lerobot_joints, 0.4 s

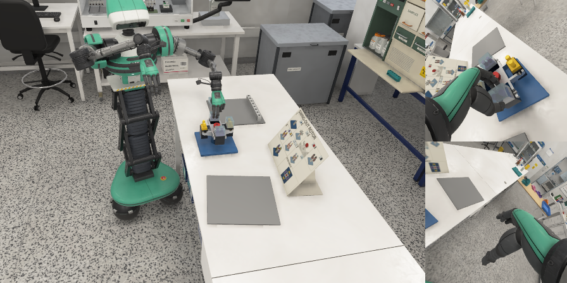R joints 106 23 -77 80 -110 91 -125, 557 -44 454, 0 0 -100, 100 0 0, 96, tips 15 -12 123, 21 106 124, 4 106 125, -13 107 122, -28 104 102. L joints 20 63 -18 106 63 -63 7, 490 332 164, -1 0 -100, -96 29 1, 36, tips 14 -17 124, 24 -68 125, 6 -68 125, -11 -43 56, -22 -42 51. Torso joints 415. Base. Camera 1930 -483 1245, -69 39 -61, 46 89 5
{"right_j1.pos": 106.4, "right_j2.pos": 23.2, "right_j3.pos": -76.7, "right_j4.pos": 80.3, "right_j5.pos": -109.9, "right_j6.pos": 91.1, "right_j7.pos": -125.5, "right_grip.pos": 100, "right_thumb_x.pos": 14.9, "right_thumb_y.pos": -12.0, "right_thumb_z.pos": 123.1, "right_index_x.pos": 21.1, "right_index_y.pos": 105.6, "right_index_z.pos": 124.2, "right_middle_x.pos": 3.9, "right_middle_y.pos": 106.3, "right_middle_z.pos": 125.3, "right_ring_x.pos": -12.5, "right_ring_y.pos": 106.7, "right_ring_z.pos": 121.6, "right_little_x.pos": -28.2, "right_little_y.pos": 104.3, "right_little_z.pos": 102.2, "left_j1.pos": 19.7, "left_j2.pos": 63.4, "left_j3.pos": -18.3, "left_j4.pos": 106.1, "left_j5.pos": 62.6, "left_j6.pos": -63.0, "left_j7.pos": 6.5, "left_grip.pos": 37, "left_thumb_x.pos": 14.2, "left_thumb_y.pos": -17.4, "left_thumb_z.pos": 124.4, "left_index_x.pos": 24.2, "left_index_y.pos": -68.0, "left_index_z.pos": 125.0, "left_middle_x.pos": 5.9, "left_middle_y.pos": -68.2, "left_middle_z.pos": 125.5, "left_ring_x.pos": -10.6, "left_ring_y.pos": -43.2, "left_ring_z.pos": 56.2, "left_little_x.pos": -22.1, "left_little_y.pos": -42.3, "left_little_z.pos": 50.7, "t1.pos": 414.6, "forward.pos": 0.0, "left.pos": 0.0, "turn_left.pos": 0.0}

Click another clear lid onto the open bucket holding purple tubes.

{"right_j1.pos": 106.4, "right_j2.pos": 23.2, "right_j3.pos": -76.7, "right_j4.pos": 80.3, "right_j5.pos": -109.9, "right_j6.pos": 91.1, "right_j7.pos": -125.4, "right_grip.pos": 100, "right_thumb_x.pos": 14.9, "right_thumb_y.pos": -12.0, "right_thumb_z.pos": 123.1, "right_index_x.pos": 21.1, "right_index_y.pos": 105.6, "right_index_z.pos": 124.2, "right_middle_x.pos": 3.9, "right_middle_y.pos": 106.3, "right_middle_z.pos": 125.3, "right_ring_x.pos": -12.6, "right_ring_y.pos": 106.7, "right_ring_z.pos": 121.6, "right_little_x.pos": -28.2, "right_little_y.pos": 104.3, "right_little_z.pos": 102.2, "left_j1.pos": 20.3, "left_j2.pos": 66.9, "left_j3.pos": -15.0, "left_j4.pos": 107.1, "left_j5.pos": 67.4, "left_j6.pos": -65.5, "left_j7.pos": 5.5, "left_grip.pos": 50, "left_thumb_x.pos": 14.2, "left_thumb_y.pos": -11.2, "left_thumb_z.pos": 124.4, "left_index_x.pos": 24.2, "left_index_y.pos": -78.7, "left_index_z.pos": 125.0, "left_middle_x.pos": 5.9, "left_middle_y.pos": -78.7, "left_middle_z.pos": 125.4, "left_ring_x.pos": -10.6, "left_ring_y.pos": -41.2, "left_ring_z.pos": 59.2, "left_little_x.pos": -22.1, "left_little_y.pos": -40.3, "left_little_z.pos": 53.7, "t1.pos": 414.6, "forward.pos": 0.2, "left.pos": 0.0, "turn_left.pos": 0.0}
